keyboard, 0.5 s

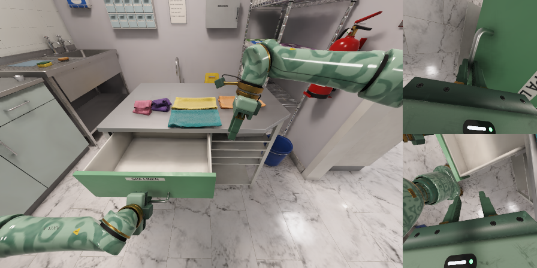R 99 274 336, -23 96 -16, 18 21 96, 41. L -203 529 226, -1 76 64, 0 -64 76, 11. Base. Head 0 40. Camera 1222, 0 64 77, 100 0 0

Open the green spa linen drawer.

L> s14 x11
